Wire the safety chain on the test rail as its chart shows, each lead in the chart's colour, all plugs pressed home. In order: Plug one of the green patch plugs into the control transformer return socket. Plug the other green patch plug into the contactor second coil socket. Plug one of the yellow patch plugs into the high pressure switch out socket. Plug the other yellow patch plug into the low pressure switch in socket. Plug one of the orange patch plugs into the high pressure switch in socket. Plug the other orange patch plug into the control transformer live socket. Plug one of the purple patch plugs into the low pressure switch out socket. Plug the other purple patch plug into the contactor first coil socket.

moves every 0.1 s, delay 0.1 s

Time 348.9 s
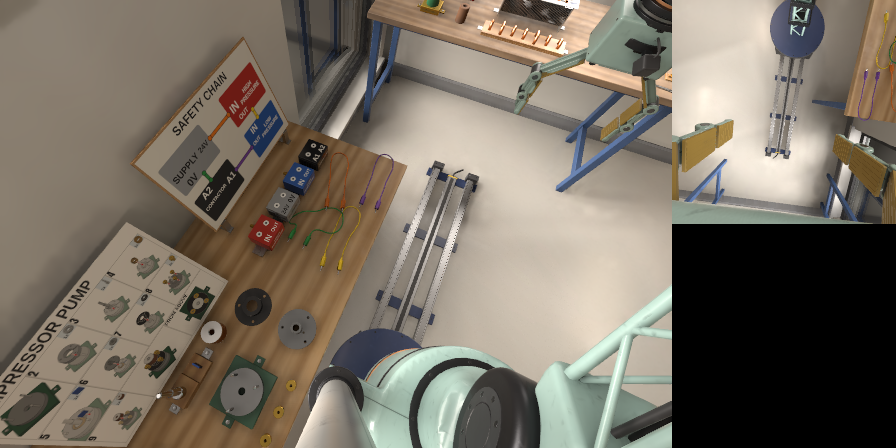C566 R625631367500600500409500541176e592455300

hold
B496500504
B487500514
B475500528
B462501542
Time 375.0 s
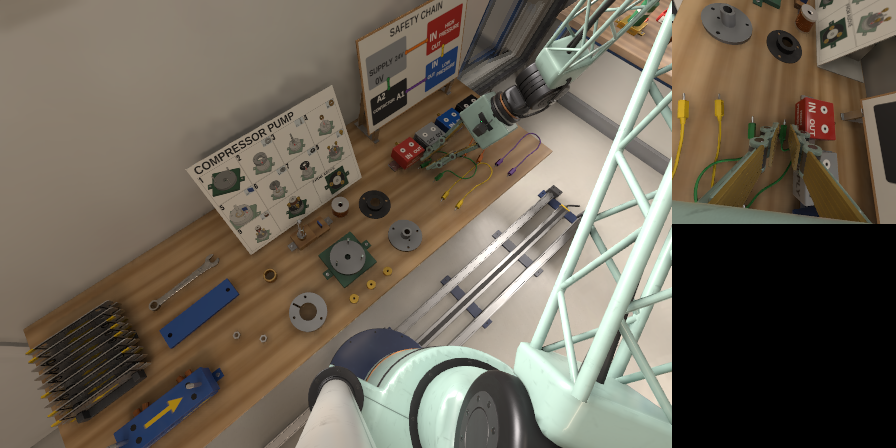C566 R575698390449586499447469579020e604514354

R500501500
hold
R500501501
R499501500500500500480
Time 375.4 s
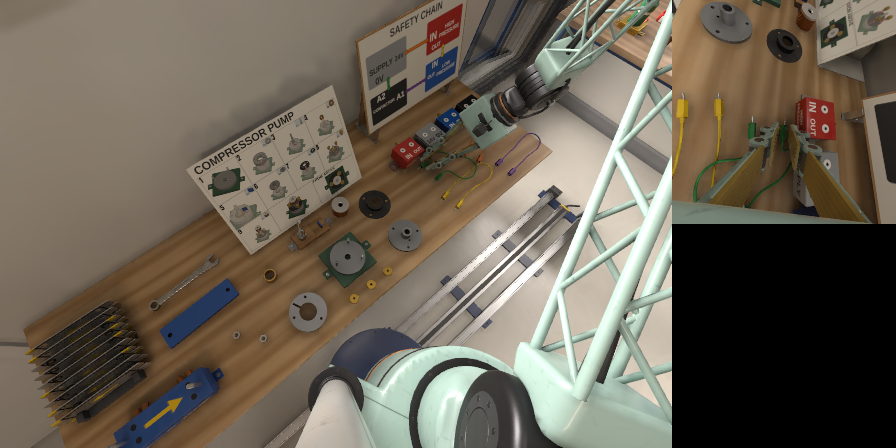C566 R575699390449586499447469579020e604515354

R499501500
hold
hold
hold
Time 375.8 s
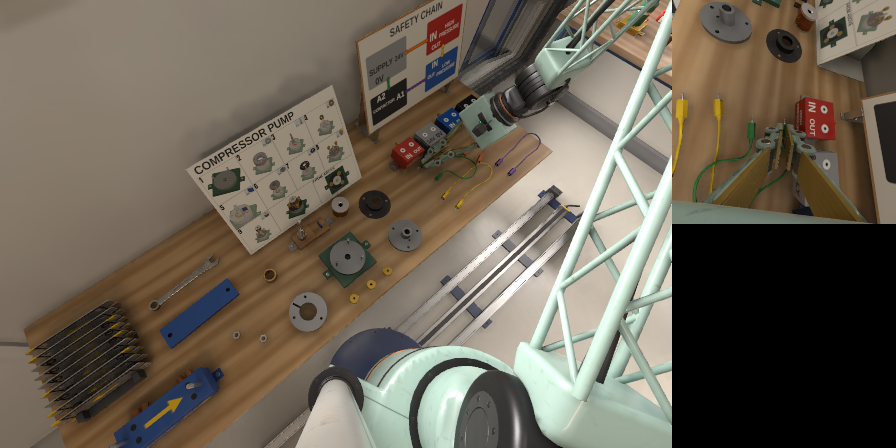C566 R575698391449586500447469579000e604514354

hold
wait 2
R501500490
R502499481
R502500481
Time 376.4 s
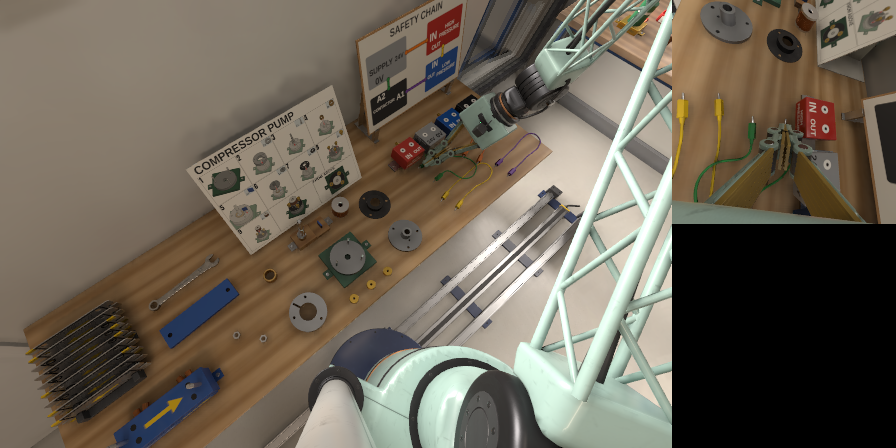C566 R575698388449586499447469579000e605513353

R502502488500500500526
R502502494
hold
hold
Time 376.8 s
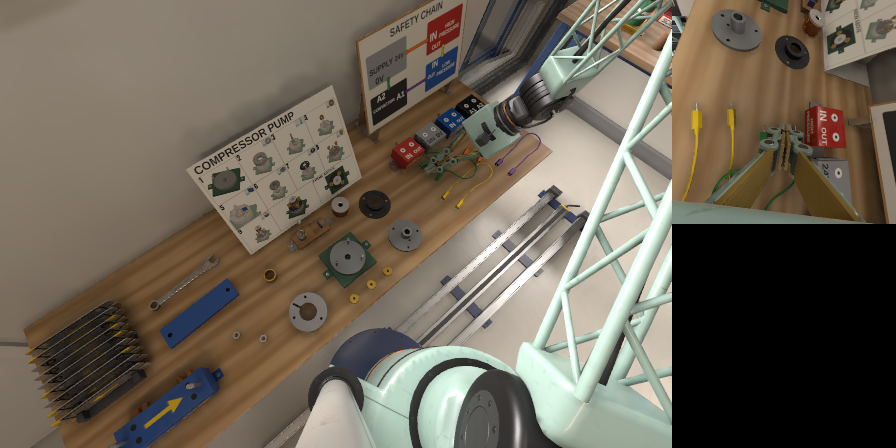C566 R576699383449586500447468579001e606513352

hold
hold
R499500500499500500500
R499498500495499501500
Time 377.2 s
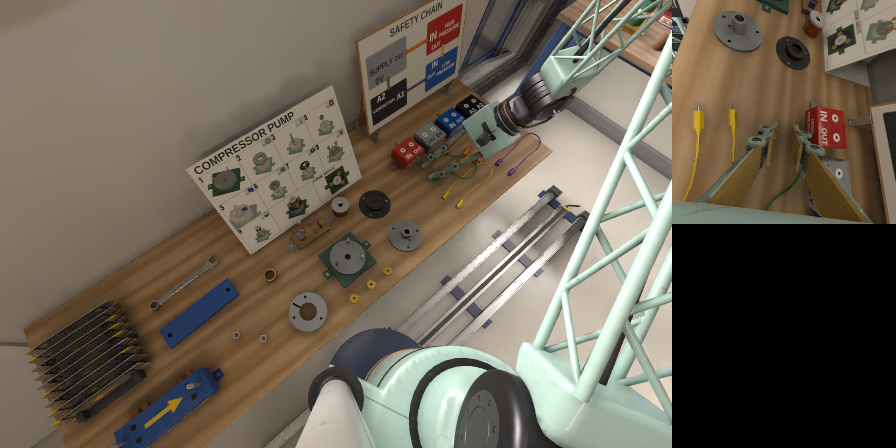C566 R576699383449586500447469579026e606513353

R499495501491499503500
R500494501488498505500
R501494500487498506500
R501495500486498506500
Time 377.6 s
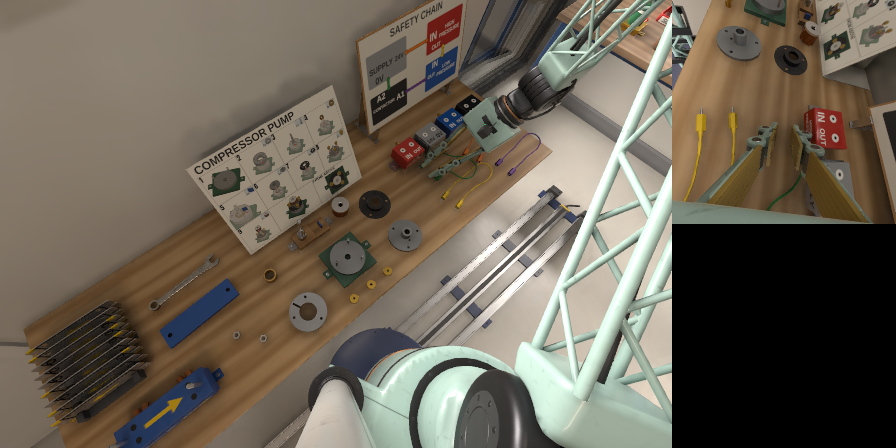C566 R576697383445583487446477581026e606517355

R500496501486498506508
R500497501486498506500
R500497501486498507500
R500497502486498507500
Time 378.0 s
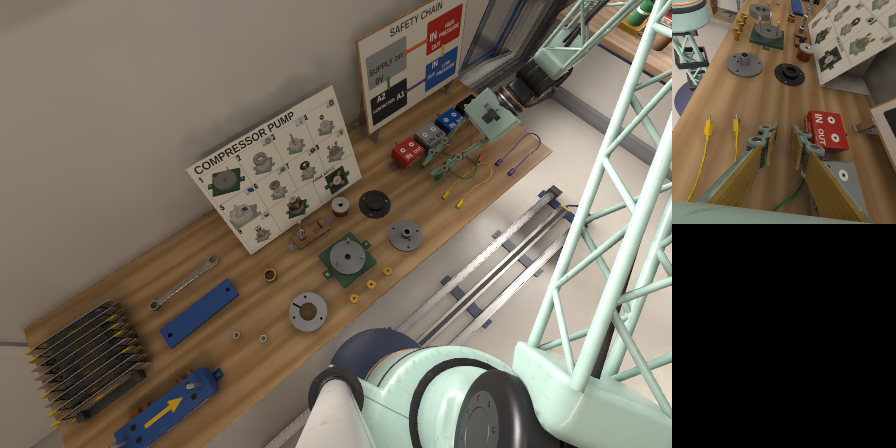C566 R576695384440574470445489583031e607528360

R500498502487498506500
R500499503490499505500
R500498504493499504500
R501499504
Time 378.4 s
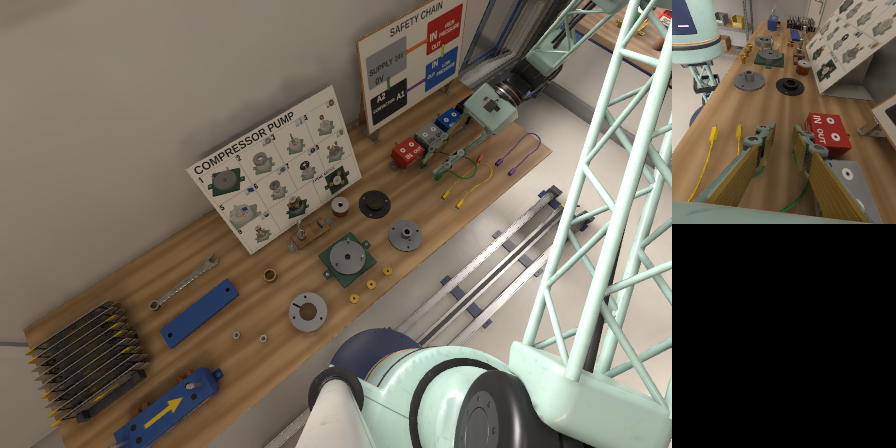C566 R576694384436564458444499583034e608538364

R500501504
R500501503
hold
hold
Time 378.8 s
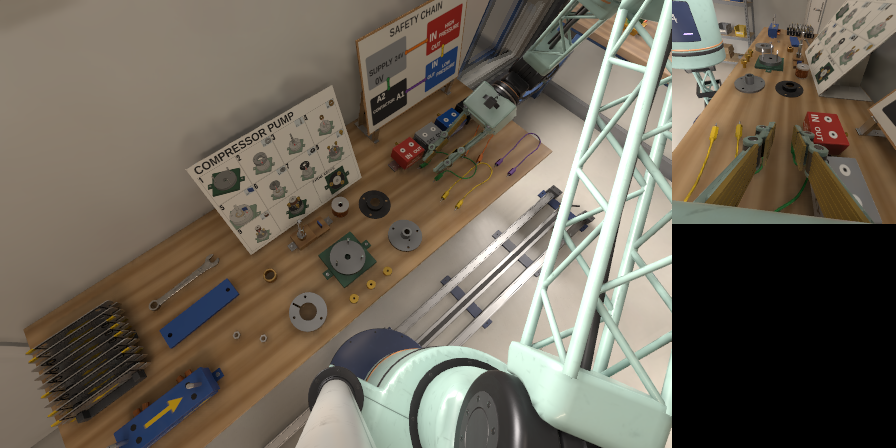C566 R576694386435562455443500582034e608542365

hold
R500486500500500500540
R500473500500500500540
R500469500500500500540
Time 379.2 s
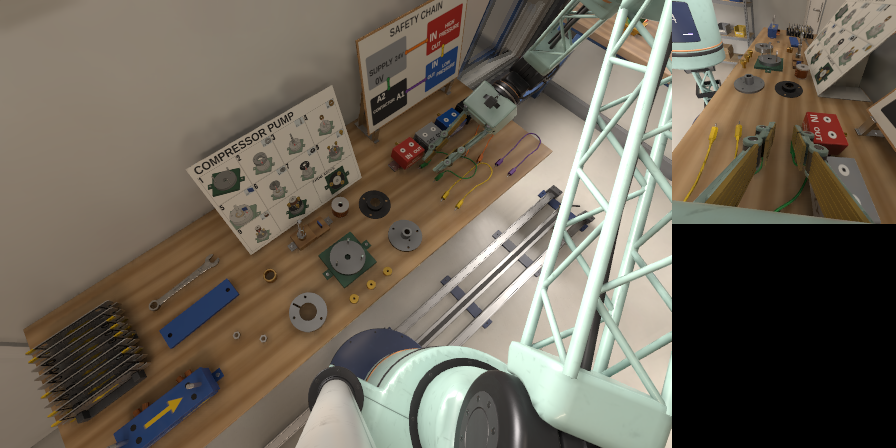C566 R576692386435562455443500582034e608540364

R500476500500500500540
R500485500499500501540
R500490500499500501540
R500496501499500501539
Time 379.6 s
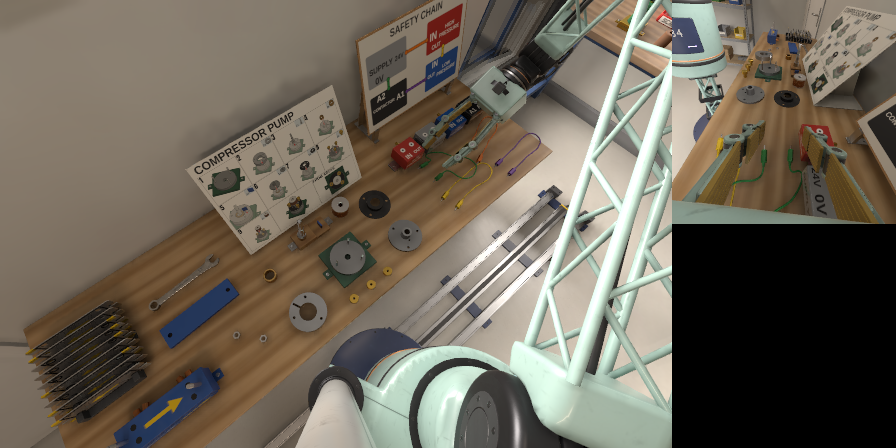C566 R577681386435562456444500583088e607531362

R500498500
hold
R500500500500500500500
hold
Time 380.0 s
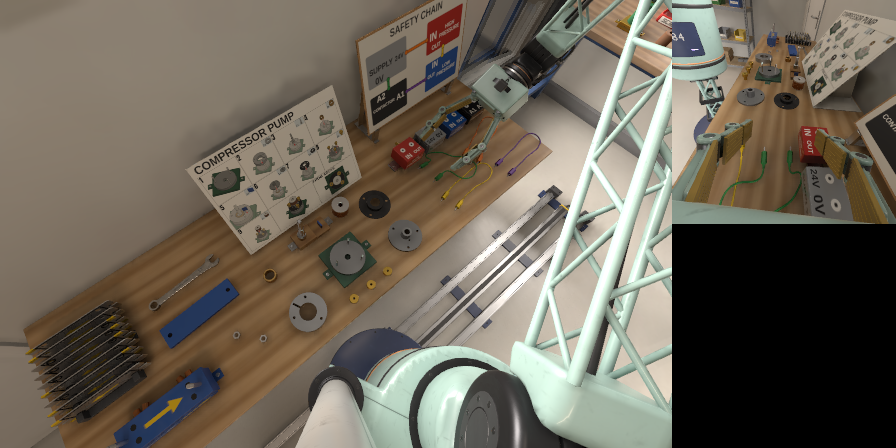C566 R576680386435561456444500583120e607531361

hold
R500503501505501499460
R500507503510501497460
R500508503515502495460
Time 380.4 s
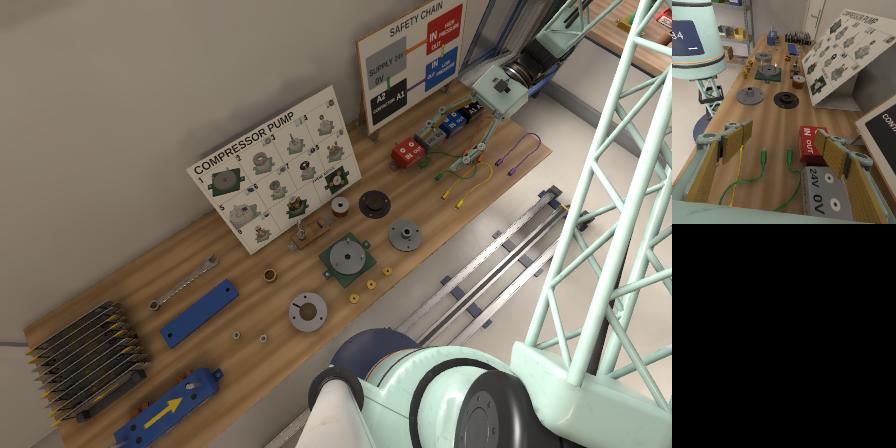C566 R576680386435563457444498583120e607529360

R500509504517502493460
R500509503518502492460
R500509503519503492460
R499510502519503492464
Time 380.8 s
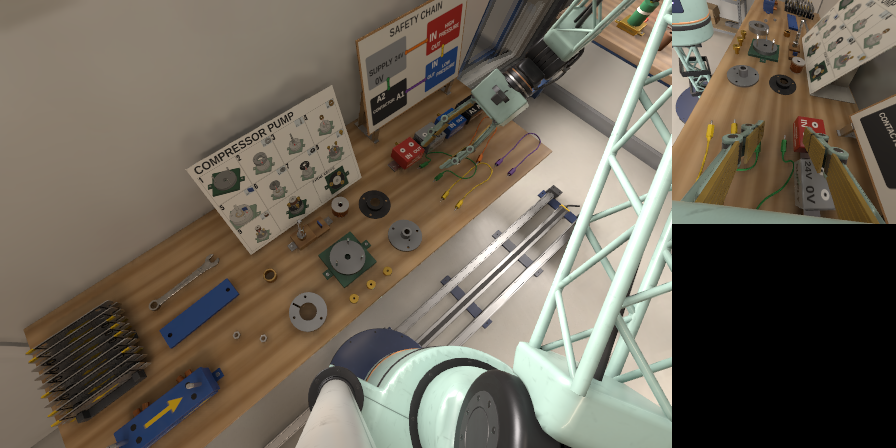C566 R576685388439575475445483582070e606518356

R500510500517503491500
R500510500512502492500
R500509500507501495500
R501508500504500497500
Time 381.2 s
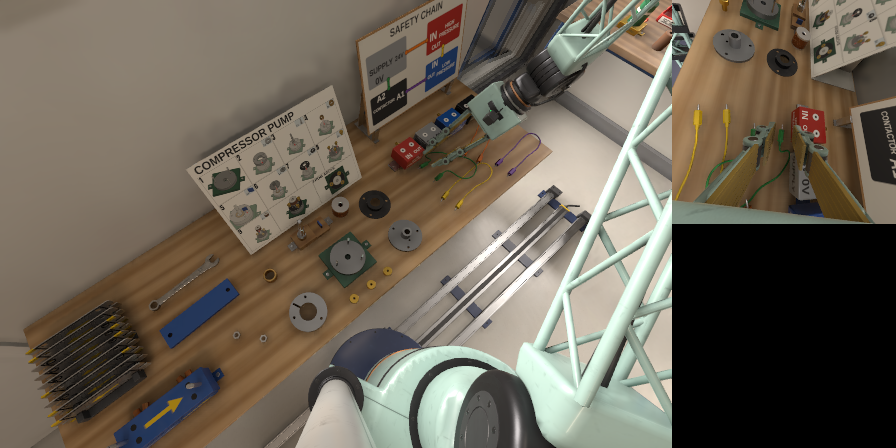C566 R576690388448585497446470578034e604508350

R500507500
R500505500
hold
R500501500
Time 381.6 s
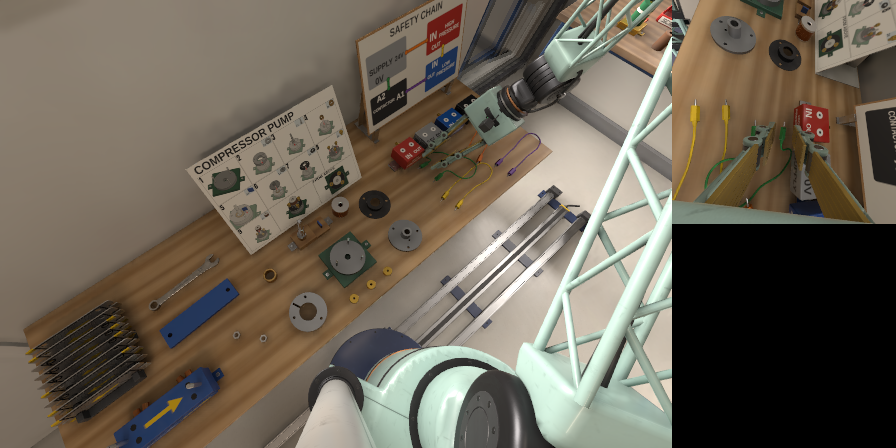C566 R576692388449586499445469578034e604508351

hold
hold
hold
R499502501500501500486
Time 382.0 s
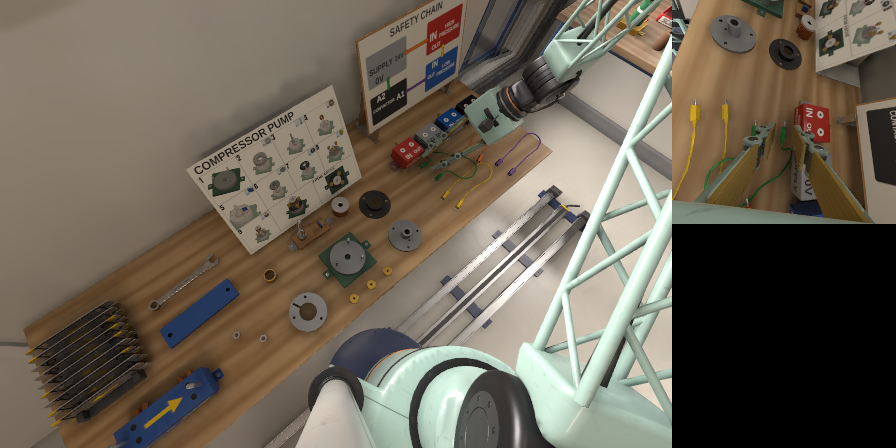C566 R576692388449586499445469578034e604509351

R499505501
R499506501
R499506501
R498505502500501500500
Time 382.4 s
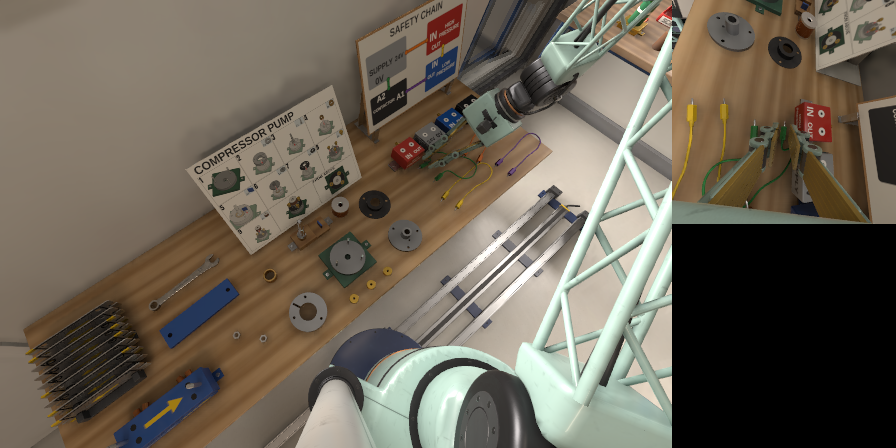C566 R575694389449586499446469578020e604510352

R498506502
R499505501
R499504501
R499503501
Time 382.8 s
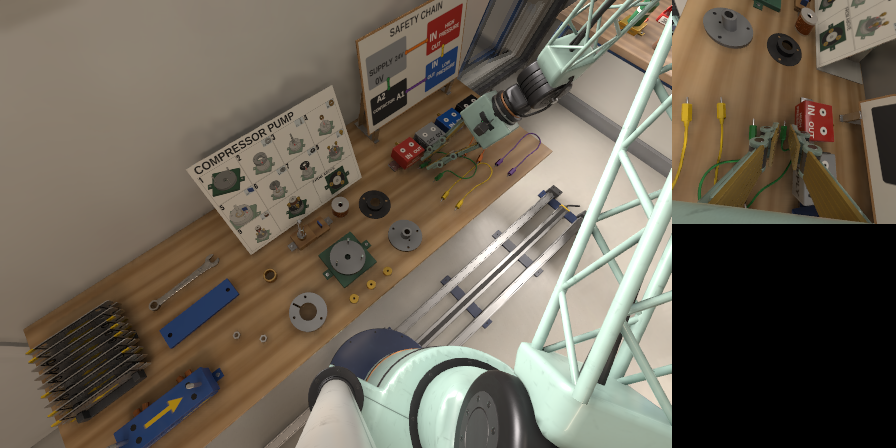C566 R575696389449586500446469579020e604512353

R499503501
R499504501
R499504501
hold
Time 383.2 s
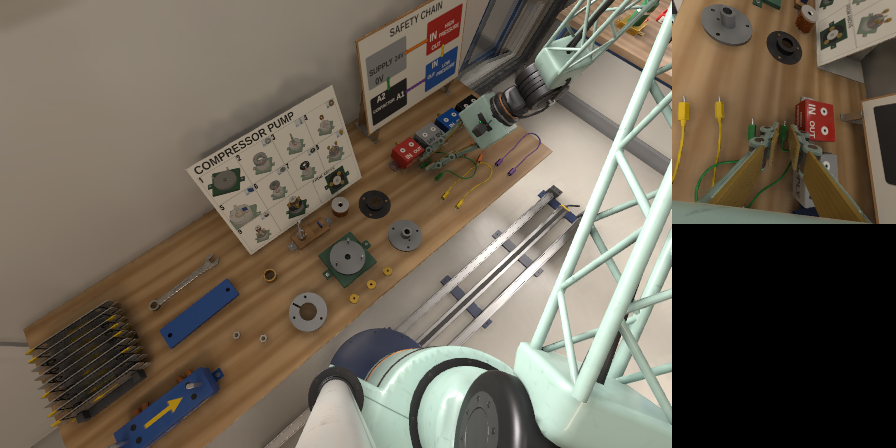C566 R574698390449586500447469579020e603513354

R500501500
hold
R500501501
R500501501
hold
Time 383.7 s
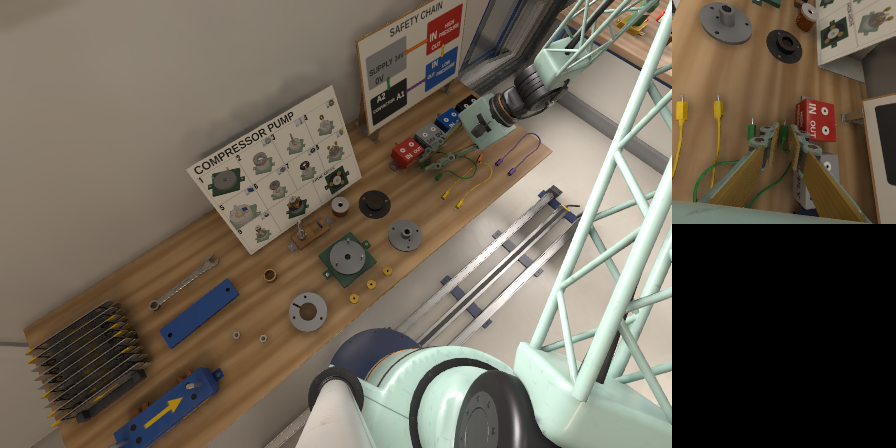C566 R574699390449586500447469579020e603514354

R500501500
R500500500500500500480
hold
R500500500
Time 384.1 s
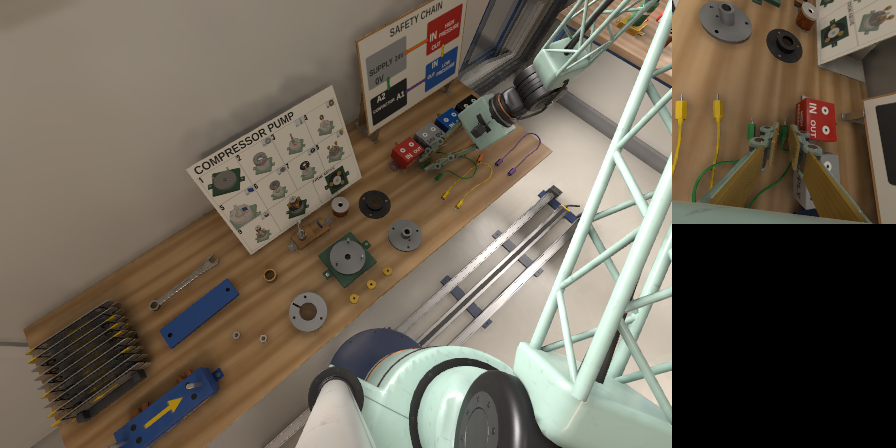C566 R574699390449586500447469579014e603514354

hold
hold
R499501500
hold
hold
